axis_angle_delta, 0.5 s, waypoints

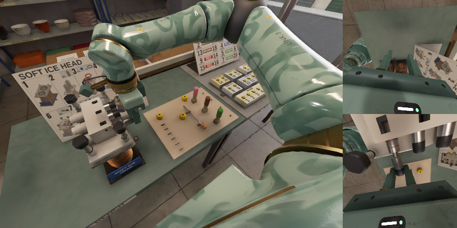R 435 -90 192, -1 0 -100, 100 0 -1, 24. L 538 274 271, -1 -1 -100, 96 -27 -1, 41. Base. Camera 149 -44 518, 54 -35 -76, -54 -84 0

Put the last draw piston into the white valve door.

right position: 0.0 1.8 0.0; rotation: 0.89 -0.22 0.39 0.5; gripper: 0.1
left position: 0.0 0.2 0.0; rotation: -1.00 0.03 -0.05 0.1
base: 0.0 0.0 0.0
